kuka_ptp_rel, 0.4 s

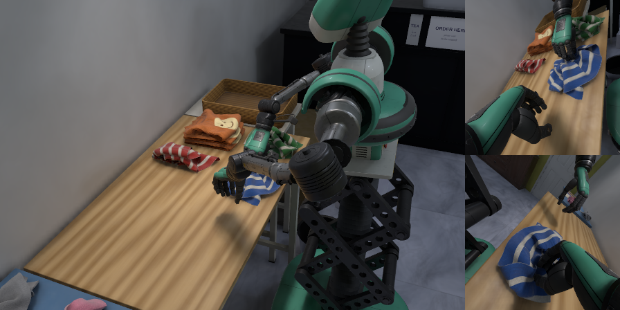R joints 46 50 -75 119 67 -46 -24, 323 -22 23, 1 5 -100, 10 99 5, 14, tips 15 33 124, 21 62 125, 4 63 125, -12 57 122, -28 59 109. L joints 55 98 -81 138 70 -29 -1, 323 240 92, 0 0 -100, -70 71 -1, 30, tips 15 -24 124, 21 -70 126, 4 -69 126, -13 -70 122, -28 -72 109. Torso joints 280. Base. Camera -93 1294 978, 31 -78 -55, -94 -35 -3

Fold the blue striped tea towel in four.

R: PTP_REL {A1 0.04, A2 -0.48, A3 0.02, A4 -0.16, A5 -0.30, A6 -0.21, A7 0.35}
R: GRIP(18.3)
R: SET_thumb({thumb_x -0.2, thumb_y -2.5, thumb_z -0.1})
R: SET_index({index_x 0.0, index_y 0.4, index_z -0.2})
R: SET_ring({ring_x 0.0, ring_y 5.2, ring_z 0.0})
R: SET_little({little_x -0.1, little_y 6.1, little_z 0.0})
L: GRIP(30.2)
